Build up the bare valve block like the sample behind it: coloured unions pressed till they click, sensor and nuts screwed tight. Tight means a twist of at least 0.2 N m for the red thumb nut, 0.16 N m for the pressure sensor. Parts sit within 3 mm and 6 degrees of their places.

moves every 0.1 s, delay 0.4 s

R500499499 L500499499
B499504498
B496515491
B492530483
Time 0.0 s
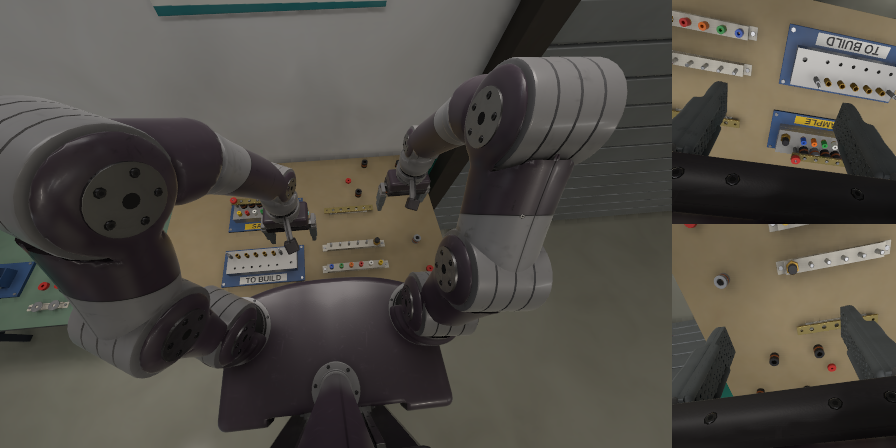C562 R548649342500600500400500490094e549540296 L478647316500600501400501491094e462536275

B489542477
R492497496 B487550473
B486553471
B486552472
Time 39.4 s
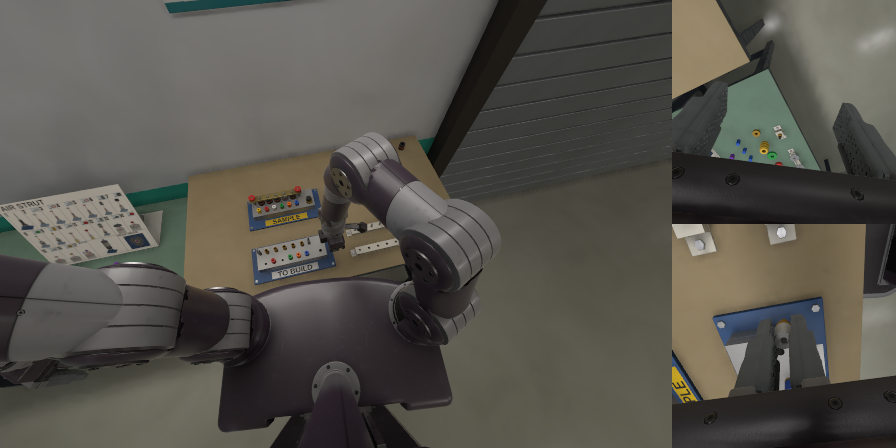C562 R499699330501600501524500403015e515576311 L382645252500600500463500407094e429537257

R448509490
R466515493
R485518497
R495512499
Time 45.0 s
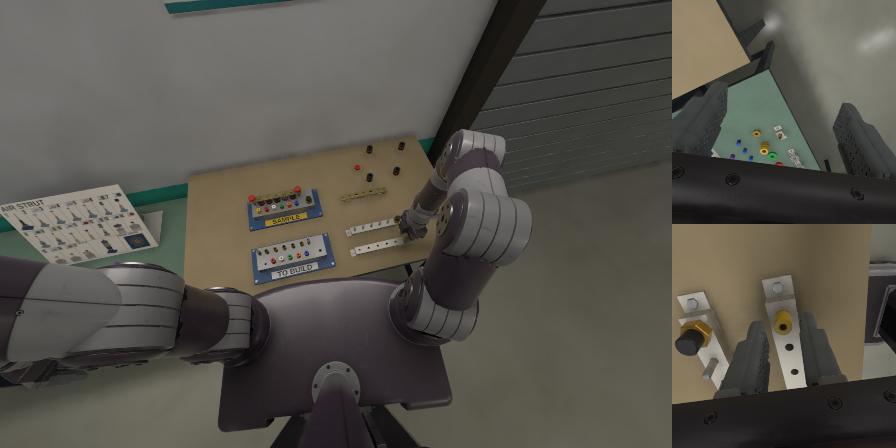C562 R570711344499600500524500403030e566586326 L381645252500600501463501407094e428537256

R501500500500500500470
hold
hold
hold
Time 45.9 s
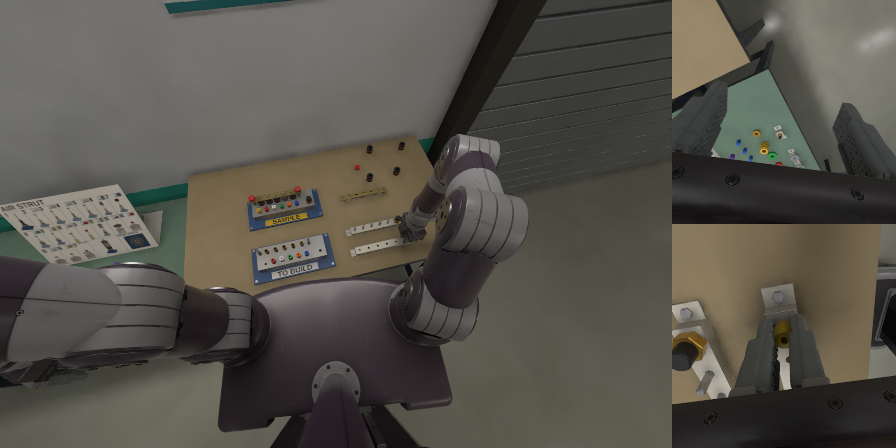C562 R571714345500600500524500403015e567589327 L381645252500600501463500407094e429537256

R446480488
R436490486e453490491 Le500499500
R433495486
R433496486
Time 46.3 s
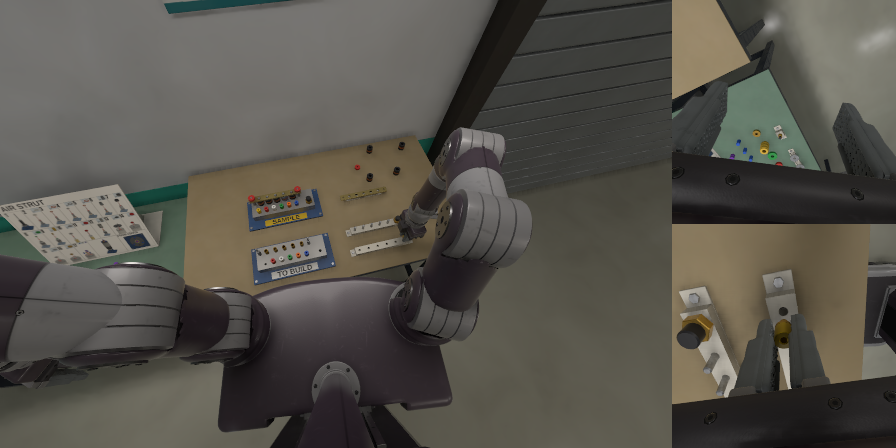C562 R567707344500600500524500403015e563583325 L381645252500600500463500407094e428537256

R434496485
R434496485
R433496486
R433496486
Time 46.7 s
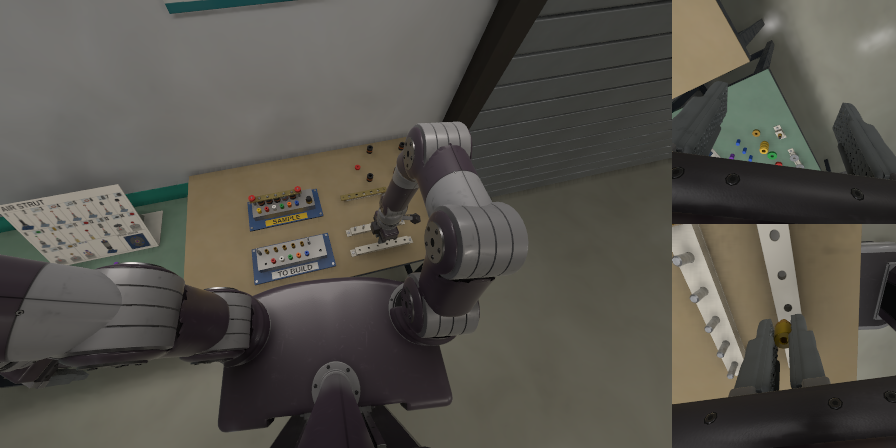C562 R545701339501600501524500403015e543577321 L381645252500600500463500407094e429537256

R433496486
R433496486
R433496486
R434496486
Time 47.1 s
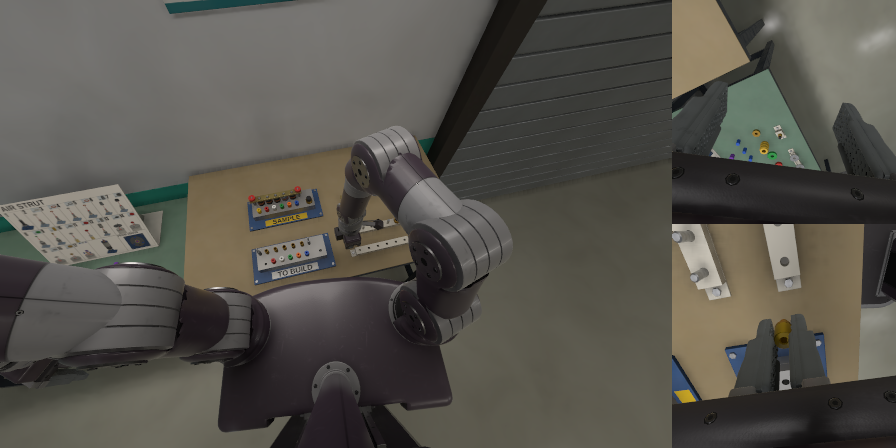C562 R512699332501600501524500403015e522576315 L382645252500600500463500407094e429537256

R433495486
R433496486
R436503487
R442510488
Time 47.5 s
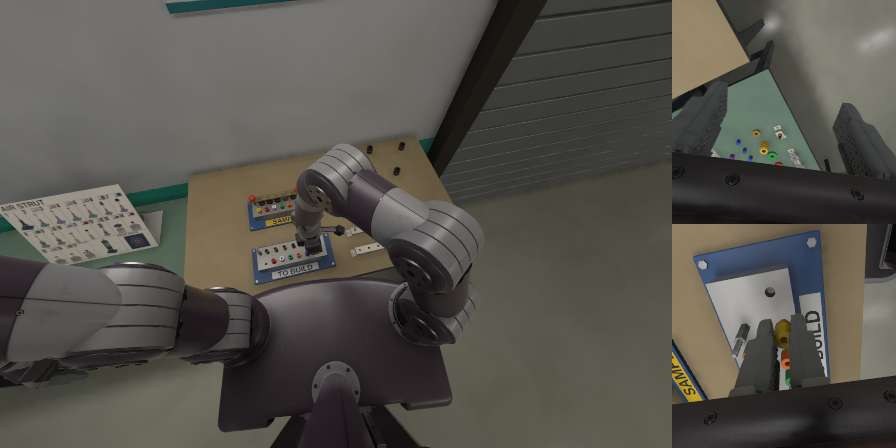C562 R482698326501600501524500403015e505578306 L382645252500600500463500407094e429537256

R462516492
R481519496
R494513498
hold
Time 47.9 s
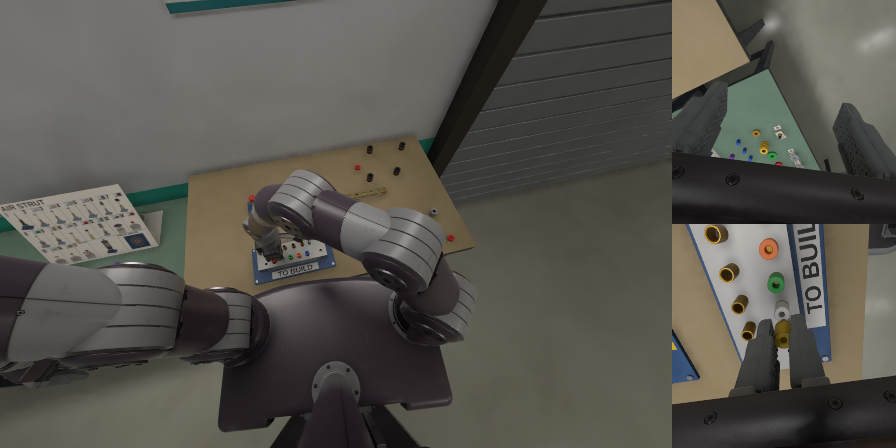C562 R453697320501600500524500403015e492585300 L382645252500600501463500407094e429537257

R501500500
hold
hold
R501502500
